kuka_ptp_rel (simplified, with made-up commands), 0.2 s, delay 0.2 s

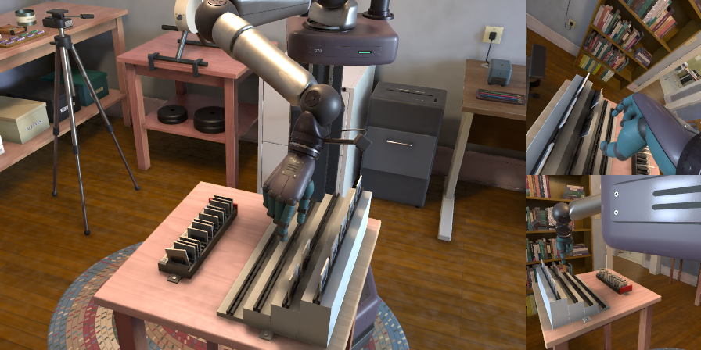R joints 52 98 75 90 44 -67 -97, 640 -102 154, -1 -1 -100, 86 -51 0, 34, tips 15 13 124, 15 80 125, 6 43 74, -10 41 65, -21 40 59. Torso joints 878. Base. Camera 1408 -150 720, -86 -1 -51, -2 100 2

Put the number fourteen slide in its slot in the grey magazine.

PTP_REL {A1 -0.41, A2 0.16, A3 -0.37, A4 -0.58, A5 0.01, A6 1.37, A7 -1.13}
GRIP(34.3)
